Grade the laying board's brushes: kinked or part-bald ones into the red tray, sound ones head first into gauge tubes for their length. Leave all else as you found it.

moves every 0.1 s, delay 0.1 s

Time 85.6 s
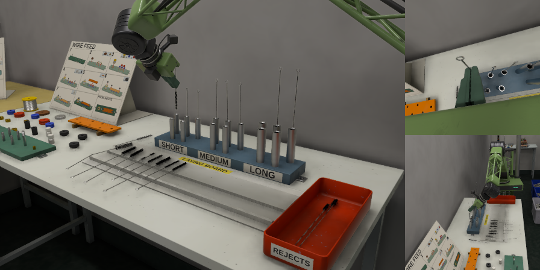C519 R480562536542571557580500440000e535468434

R499517499
R500521500
R501522500
R500523500
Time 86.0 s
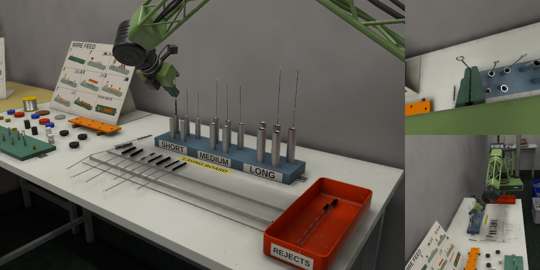C519 R480569536542571557580500440000e533471435

R499522500
R500519500
R501515500500500500510
R500508500500500500508
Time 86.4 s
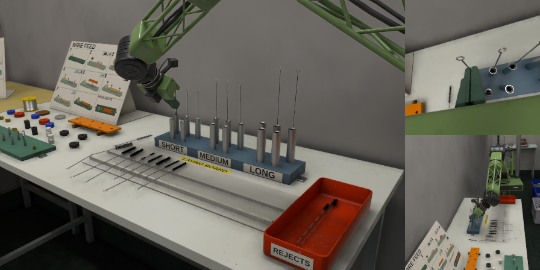C519 R480578536542571557580500440000e531475437

R500503500
hold
R500500500
hold
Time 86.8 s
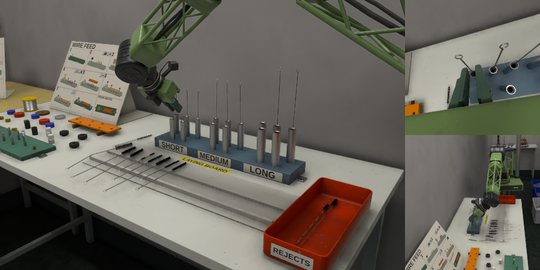C519 R480580536542571557580500440014e531476437

hold
R498499496
R496498492499499499500
R494497484496494495500
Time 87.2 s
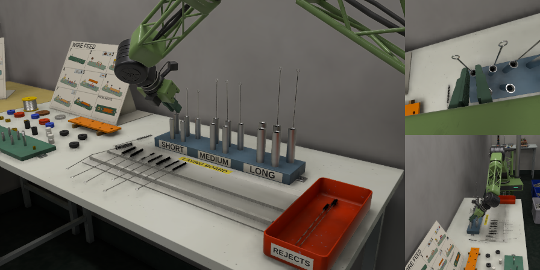C519 R479580535542571557580500440014e530476437

R493498477493488490500
R494500470489480483500
R495503466485473477500
R497504465482469475500
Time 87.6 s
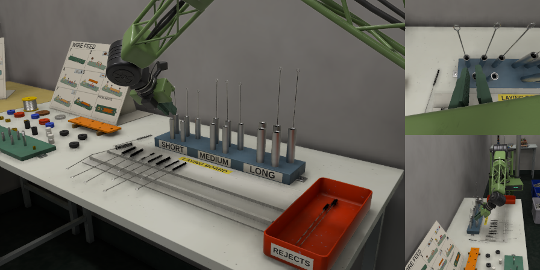C519 R476579524543570557590476462014e528473431

R498504466481468474500
R499505467482468473500
R499507467482468473500
R500507468481468473500
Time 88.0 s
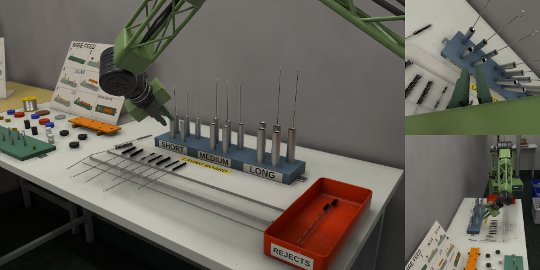C519 R475582509542570558577439517014e526468423

R501506468481468473500
R501508468481468474500
R501508467482468474500
R502509468482468473500
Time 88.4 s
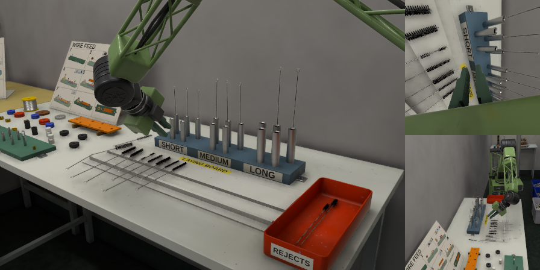C519 R475585495541570558529429564014e524464415

R502510468481468473500
R503510469481468473500
R502510468482468473500
R502511468482468473500
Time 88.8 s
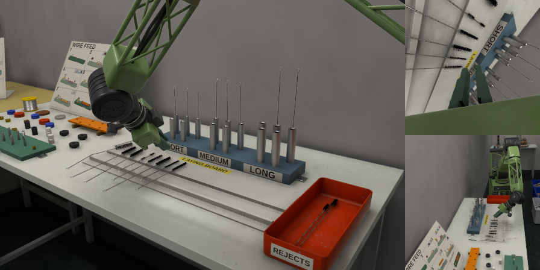C519 R476589481541570559466452581014e522462408

R503512472482470475500
R503512475484473477500
R502511482488479483500
R500509489492487489500
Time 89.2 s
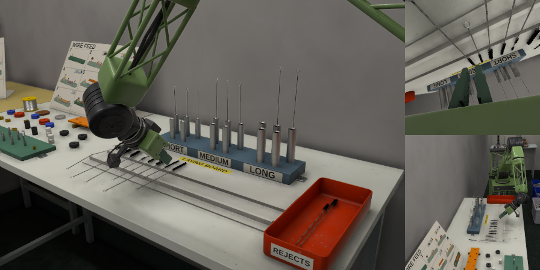C519 R477594469540570558423491564014e520461401

R501505496496494495500
hold
hold
hold
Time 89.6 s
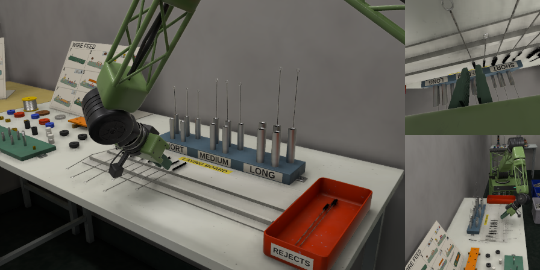C519 R477596467540571558418500557014e519462400

R500506501500502500500
R499512501500503499500
R499517501
R499516500500501500500
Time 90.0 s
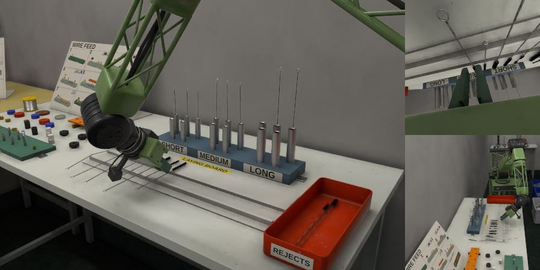C519 R477599467542571557419500559014e517464401

R500511501
R500505501500500500486
R500501500
hold
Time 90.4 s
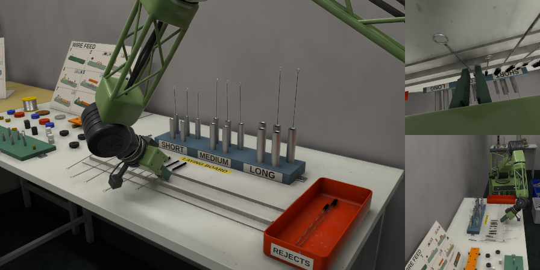C519 R477603467542571557420500560008e515468402

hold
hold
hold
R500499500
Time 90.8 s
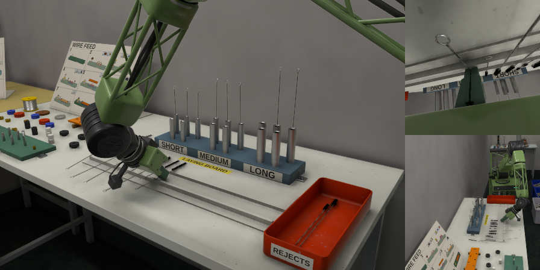C519 R476603467542571557420500560000e515468402

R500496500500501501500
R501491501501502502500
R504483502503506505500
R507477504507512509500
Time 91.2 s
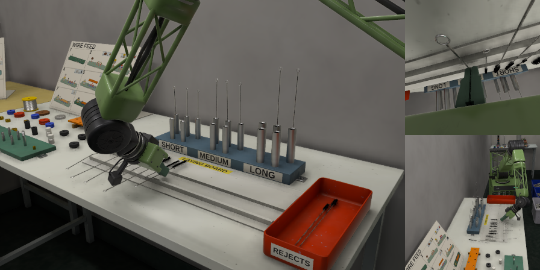C519 R477601468542571557421498562000e516467402

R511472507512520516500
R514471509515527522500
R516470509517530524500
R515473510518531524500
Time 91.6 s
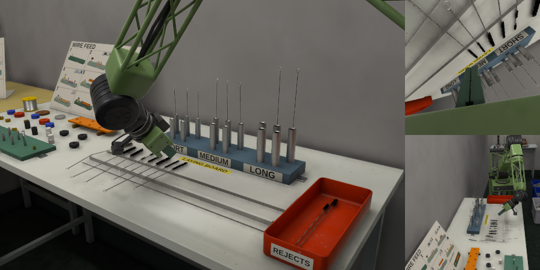C519 R482588471542571556450466580000e523458402

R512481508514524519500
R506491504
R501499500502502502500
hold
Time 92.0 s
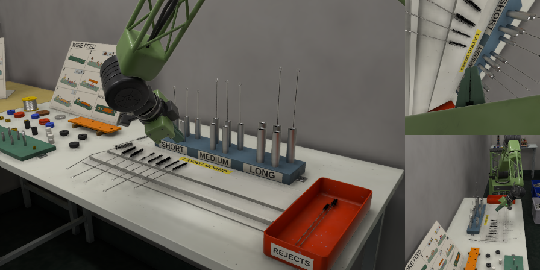C519 R486582473542571556482445582000e529451402

hold
hold
R498502499500500500514
R496505498499499499500
R492510496496494495500
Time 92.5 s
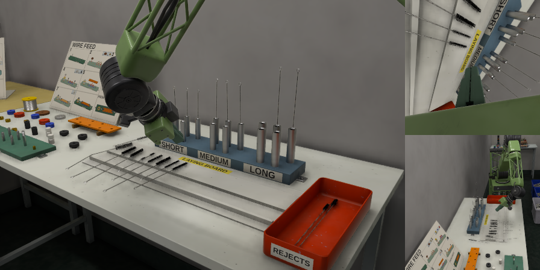C519 R486582473542571557482445582000e529452402

R489514495493488490500
R487517493488481484500
R486519493484475479500
R487519493483473477500
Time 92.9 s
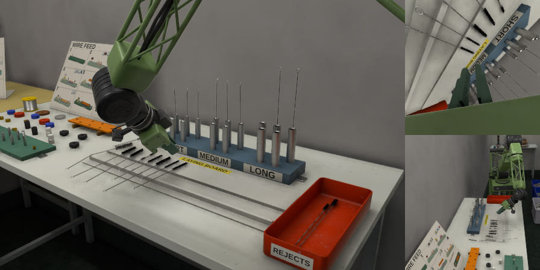C519 R481588471542571556461459582014e524457402

R489517494484474478500
R493512496488481483500
R496509498492488490500
R498504499496494495500
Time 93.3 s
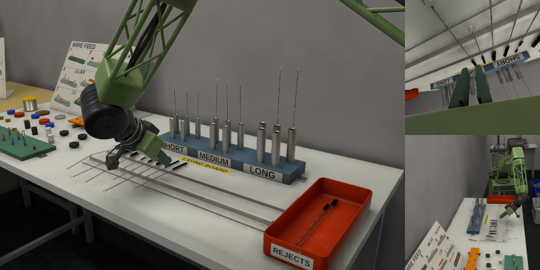C519 R477595468544571555426495567014e518463402

hold
hold
hold
hold
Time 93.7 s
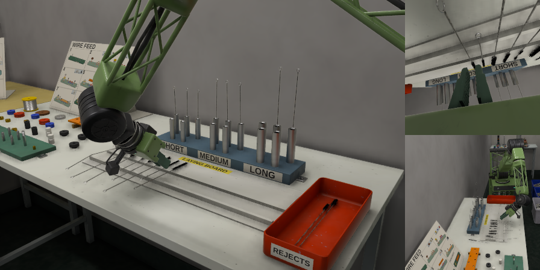C519 R476596468545571555422500563014e518464402

hold
hold
R501501499
hold
R500500500
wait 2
R500506500
